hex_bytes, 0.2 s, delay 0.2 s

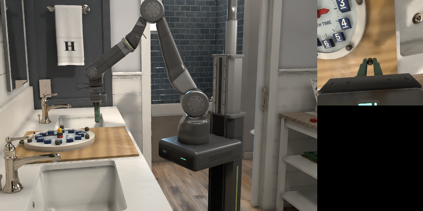R -286 334 1535, 0 100 0, -10 0 100, 17. Base. Camera 1315, 0 17 98, 100 0 0

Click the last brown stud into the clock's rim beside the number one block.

A96718806800800800FFF800800800
